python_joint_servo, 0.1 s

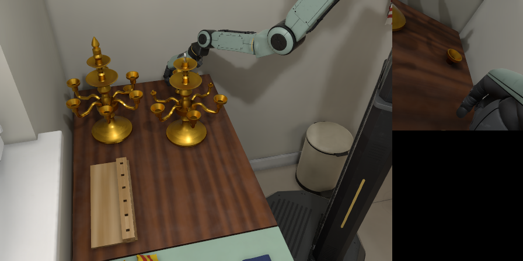R joints 13 20 55 21 -41 -35, 681 -72 45, 1 0 -100, 98 17 1, 42, tips 19 14 149, 20 97 150, 8 53 89, -13 49 79. Torso joints 832. Base. Camera 12 1094 1009, 33 -66 -68, -89 -45 0
arm.servo_j([0.230, 0.347, 0.962, 0.370, -0.723, -0.611])
arm.gripper.move(0.042)
arm.move_thumb(0.019, 0.014, 0.149)
arm.move_index(0.020, 0.097, 0.150)
arm.move_middle(0.008, 0.053, 0.089)
arm.move_ring(-0.013, 0.049, 0.079)
torso.move(0.832)
base.move(0.000, 0.000, 0.000)

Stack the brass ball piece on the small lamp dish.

arm.servo_j([0.229, 0.348, 0.952, 0.373, -0.714, -0.615])
arm.gripper.move(0.041)
arm.move_thumb(0.020, 0.016, 0.149)
arm.move_index(0.020, 0.096, 0.150)
base.move(0.000, 0.000, -0.001)
